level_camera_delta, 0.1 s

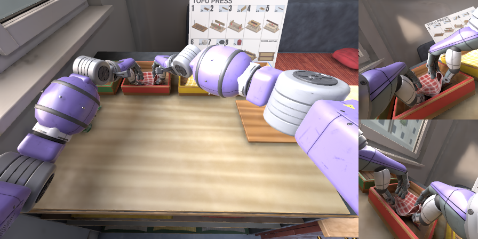R -90 379 536, -34 92 18, -35 -31 89, 17, tips 15 31 124, 21 63 125, 4 63 125, -12 63 122. L -160 380 525, 28 92 29, -5 31 -95, 16, tips 15 -31 124, 21 -62 125, 4 -63 125, -13 -63 121. Base. Head 0 50. Camera 435, 0 77 64, 100 0 0

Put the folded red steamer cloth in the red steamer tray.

R500500492500500500500t500500500i500501500m500501500r500500500 L500500495t500500500i500500500m500500500r500500500 B500500500 E500500
